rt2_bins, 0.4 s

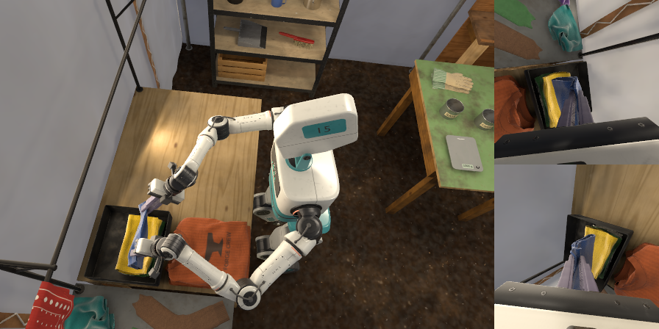R 651 97 1056, 66 19 -73, -75 11 -65, 13. L 680 267 1055, 64 -11 -76, 75 -12 65, 8. Base. Camera 358 548 2304, -8 -45 -89, -100 7 6

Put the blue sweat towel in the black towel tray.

0 170 128 133 133 117 133 235 170 128 133 127 117 128 241 128 128 128
